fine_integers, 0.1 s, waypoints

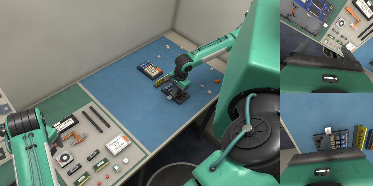R 298 -319 44, 3 7 -100, 91 -41 0, 0. L 559 311 256, 0 0 -100, 0 -100 0, 110. Base. Camera 214 487 943, 21 -62 -76, -92 -39 6
29764,-31929,4425,-26026,-16848,-1043,0,55889,31118,25590,31388,-2,-27,11000,0,0,0

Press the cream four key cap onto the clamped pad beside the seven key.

29767,-31979,4889,-25991,-16774,-1143,62,56089,30951,25615,31404,-2,-27,11000,-5,-3,4
